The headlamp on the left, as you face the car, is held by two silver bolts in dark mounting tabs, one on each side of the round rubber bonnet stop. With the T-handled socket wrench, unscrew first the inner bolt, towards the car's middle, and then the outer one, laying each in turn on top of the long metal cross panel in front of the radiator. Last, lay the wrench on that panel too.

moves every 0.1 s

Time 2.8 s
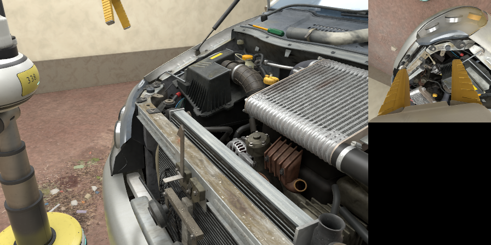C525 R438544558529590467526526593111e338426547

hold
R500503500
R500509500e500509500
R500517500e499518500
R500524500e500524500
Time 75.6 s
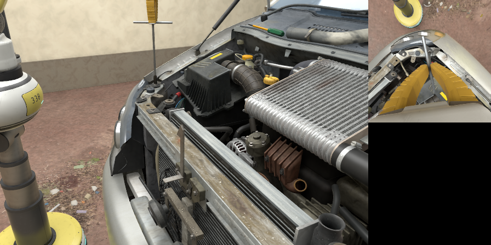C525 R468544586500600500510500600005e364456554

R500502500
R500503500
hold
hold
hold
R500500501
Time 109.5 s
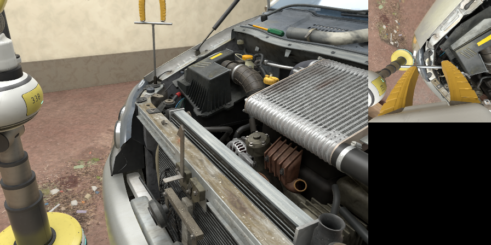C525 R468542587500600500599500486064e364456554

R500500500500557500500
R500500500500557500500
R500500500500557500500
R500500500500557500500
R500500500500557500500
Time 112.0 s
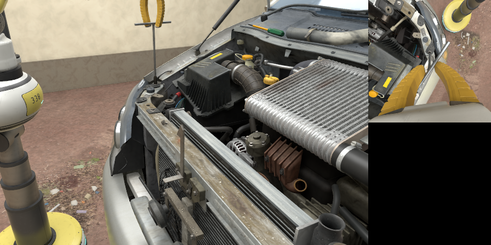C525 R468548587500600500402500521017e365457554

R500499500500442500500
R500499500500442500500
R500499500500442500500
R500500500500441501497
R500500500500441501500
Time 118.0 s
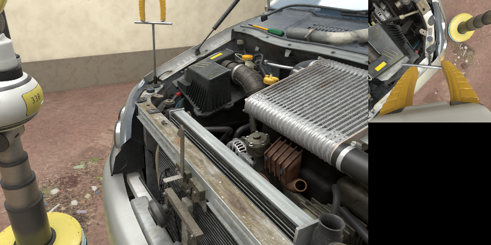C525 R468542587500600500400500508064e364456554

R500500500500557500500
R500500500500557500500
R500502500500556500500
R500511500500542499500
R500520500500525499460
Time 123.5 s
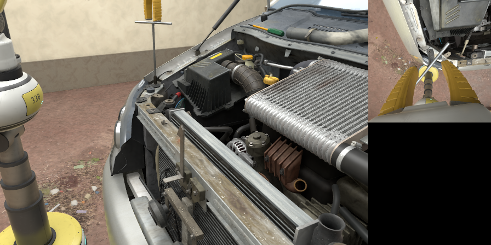C525 R468541587500600500539500408065e364456554

R500500500500557500500
R500500500500557500500
R500500500500557499500
R500500500500558499500
R500500500501557500500
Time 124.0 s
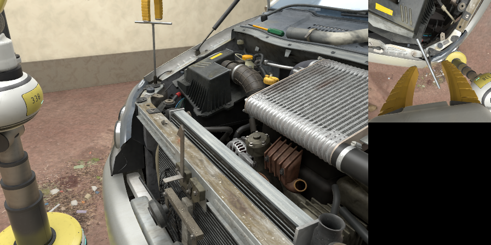C525 R468541587500600499442500418065e364456554

R500500499501557500500
R500500499500558500500
R500500500500557500500
R500500501500558500500
R500500500500558500500
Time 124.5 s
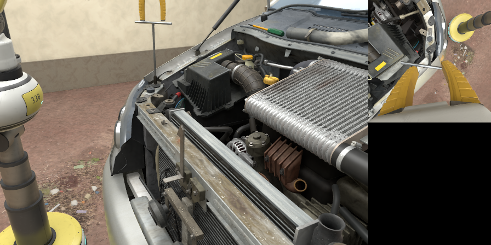C525 R468541587500600500400500508065e364456554

R500500500500558500500
R500500500500558499500
R500502500500555499500
R500511500500542500500
R500519500500524500460
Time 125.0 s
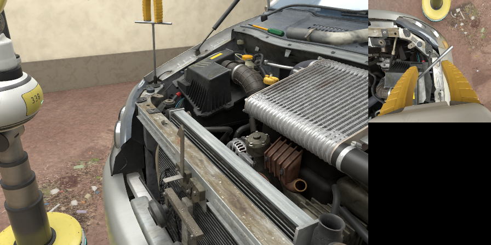C525 R468544586500600500443500582065e364456554

R500516500500491500460
R500507500500460500460
R500500500500445500460
R500499500500442500467
R500500500500442500500
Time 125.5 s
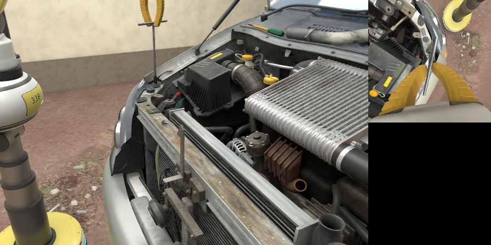C525 R468547587500600500402500521012e365457554

R500500500500442500500
R500499500500442500500
R500499500499442500500
R500500500499442500500
R500500500500441500500
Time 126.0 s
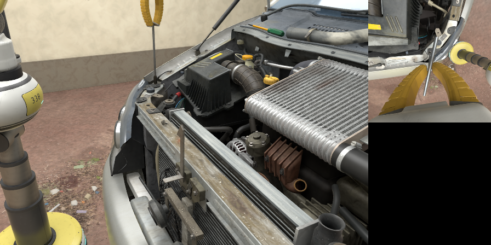C525 R468547587501600500433500426012e365457554

R500500500500442501500
R500500500500442501500
R500500501500442500500
R500500500500443500500
R500499500500442500500
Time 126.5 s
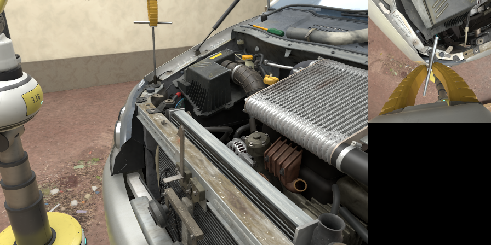C525 R468547587500600500530500405012e365457554

R500499500500442500500
R500500500500441500500
R499500500499441500500
R500500500500442500500
R500500500500441500500
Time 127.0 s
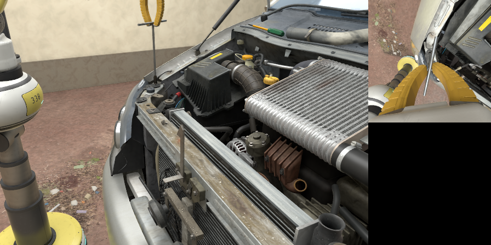C525 R468547587500600500598500479012e365457554

R500500499500443500500
R500499500500442500500
R500499500500442500500
R500500500500441500500
R500500500500441500500
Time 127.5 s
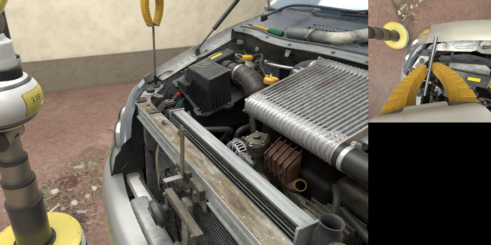C525 R468547586500600500567500574012e365457554

R500500500500442500500
R500500500500442500500
R500500500500445500500
R500500500500465500500
R500500500500486500500
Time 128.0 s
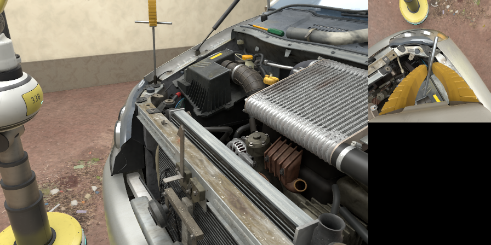C525 R468547586500600500491500600012e365457554

hold
hold
R500500500500512500540
R500498500500523499540
R500489500500526499540
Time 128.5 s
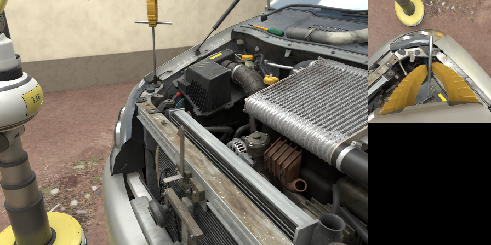C525 R468546587500600500510500600012e365457554

R500480500500526500540
R500484500500536500540
R500494500500548500540
R500500500500555500520
R500500500501557500500
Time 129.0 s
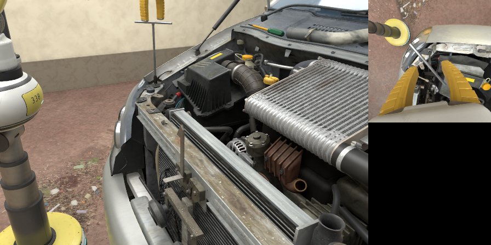C525 R468541587500600500577500564064e364456554

R500500500500558500500
R500500500500557500500
R500500501500558500500
R500500500500558500500
R500500500500557500500
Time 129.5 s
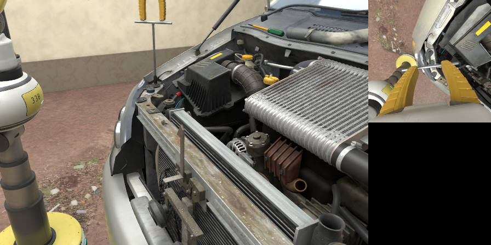C525 R468541587500600500594500467064e364456554

R500500500500557500500
R500500500500557500500
R500500500500557500500
R500500500500557500500
R500500500500558500500
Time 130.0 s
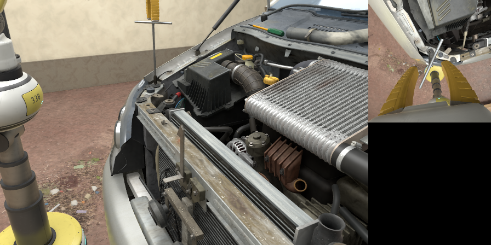C525 R468541587500600500521500402064e364456554

R500500500500557499500
R500500500500558499500
R500500500501558500500
R500500500501557500500
R500500500500558500500
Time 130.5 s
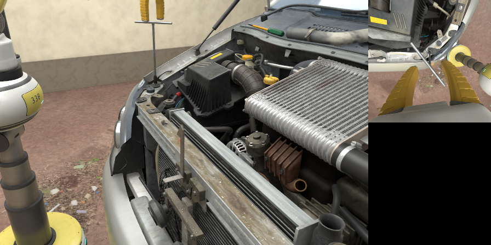C525 R468541587500600500427500432064e364456553

R500500500500558500500
R500500500500558500500
R500500500500556500500
R500500500500557500500
R500500500500558500500
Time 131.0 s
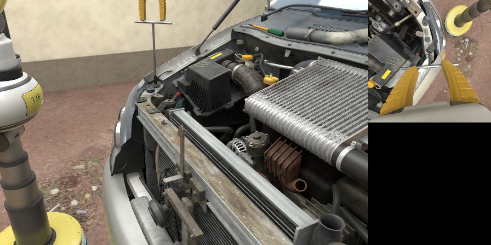C525 R468541587500600500404500528064e364456554

R500500500500558499500
R500502500500556499500
R500513500500543500500
R500522500500523500460
R501518500500490500460
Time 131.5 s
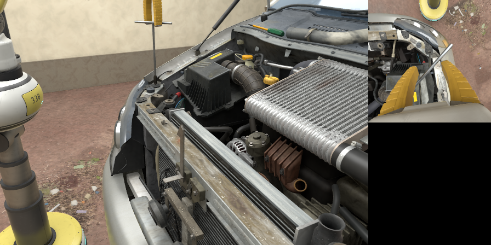C525 R468547587500600500445500583064e365457554

R500507500500461500460
R499500500500445500460
R499499500500444500461
R500500500500442500500
R500499500500442500500
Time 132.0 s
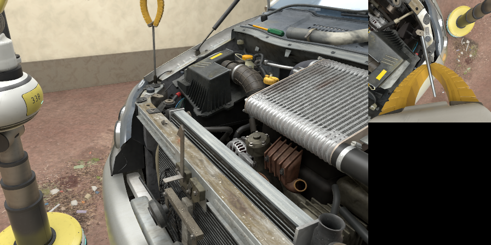C525 R468548587500600500400500502001e365457554

R500499500500442500500
R500499500499443500500
R500499500499444500500
R500499500500443500500
R500499500500443500500
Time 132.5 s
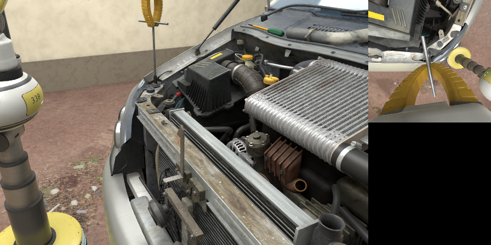C525 R468547587500600500446500416001e365457554

R500499500500442500500
R500499500499442500500
R500499500499443500500
R500499500500442500500
R500499500500443500500
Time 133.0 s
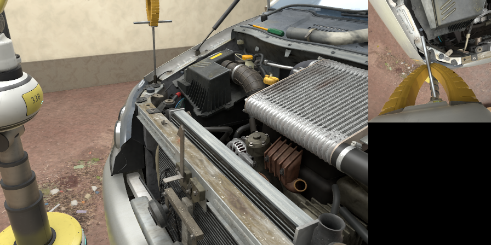C525 R468547587500600500546500411001e365457554

R500500500500443500500
R500500500500448500500
R500500500500466500500
R500500500500486500500
hold
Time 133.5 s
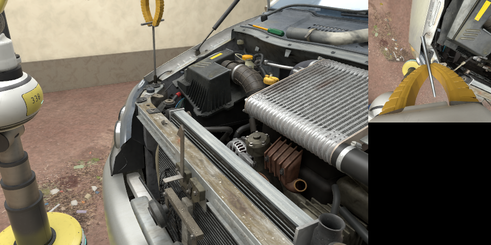C525 R468547587500600500588500453001e365457554

hold
hold
hold
R500498499500505500500
R500497500500509500500
R500495500500507500500
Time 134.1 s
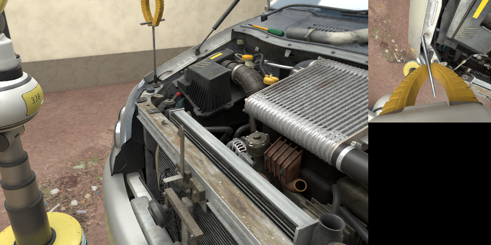C525 R468547587500600500585500447001e365457554

R499493500
hold
R500498500
hold
hold
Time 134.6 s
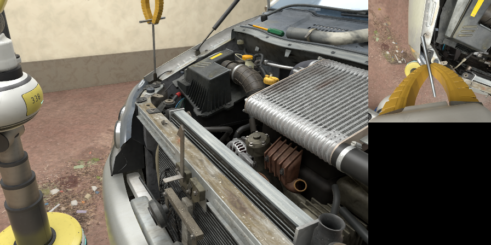C525 R468545587500600500584500446001e365457554

R500495498500497500500
R500490495500494500500
R500485487500489500500
R501483476500485500500
R502484464500483500500
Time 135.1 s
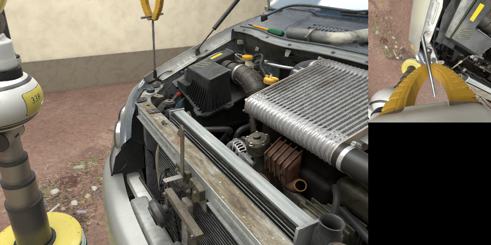C525 R468540582500600500591500458001e363455552

R502487454499483500500
R503491449499484500500
R503494448499485500500
R503497448500486500500
R502498448499487500500
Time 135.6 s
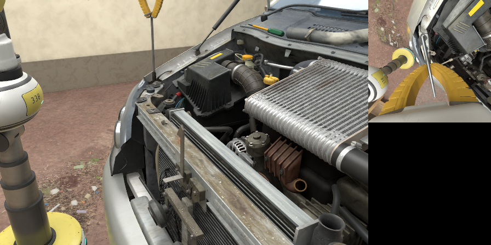C525 R469535556500600501599500486001e360453544

R502499449499487500500
R502500450499487500500
R503501449499486500500
R503503449499486500500
R503505450499485499500
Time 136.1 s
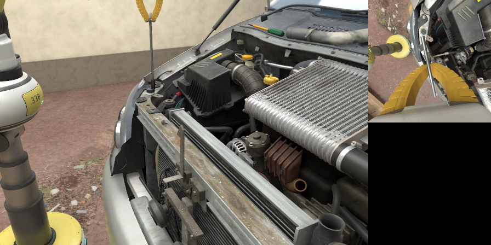C525 R470536529500600500599500510001e361454537

R503507451499484499500
R502510457499483500500
R501514467499483500500
R501516481499486500500
R500515492500490500500
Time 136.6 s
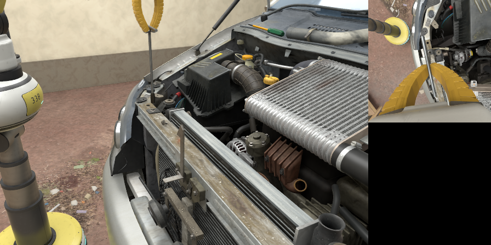C525 R471542510500600500592500538001e364456531

R500509498
R500504499
hold
hold
hold
R500502501
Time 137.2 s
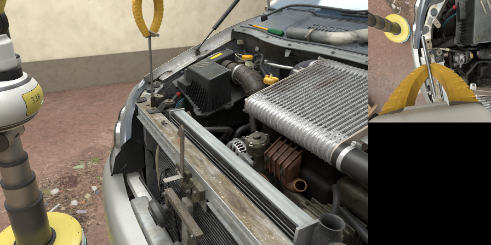C525 R471544509500600500591500542001e365456531

R499504501
R499504500
R500503500
R500503500
R500503500
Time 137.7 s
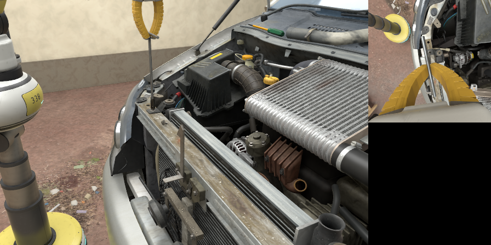C525 R471546509500600500591500542001e365456531

hold
hold
hold
R500500500
R500498500
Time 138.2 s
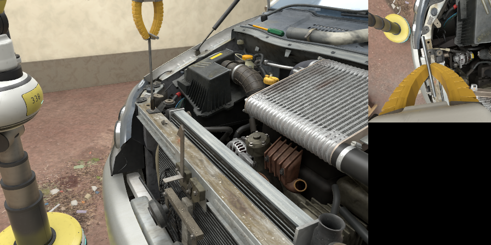C525 R471546509500600500591500542001e365456531

hold
hold
hold
R500501500
R500502500
R500503500
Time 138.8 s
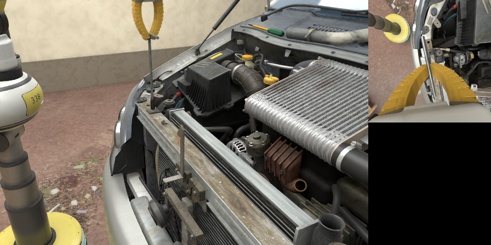C525 R471546509500600500591500542001e365456531

hold
R500502500
hold
hold
R500500500
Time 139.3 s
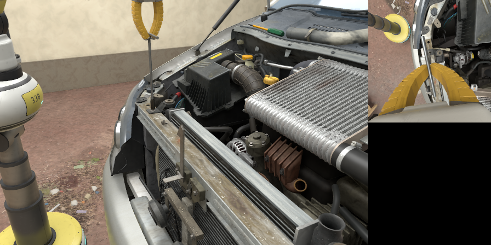C525 R471546509500600500591500542001e365456531

R500498500
hold
hold
hold
R500501500
R500502500
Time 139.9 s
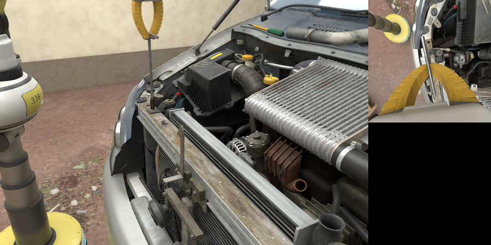C525 R471546509500600500591500542001e365456531

R500503500
hold
hold
R501500499
R500498499
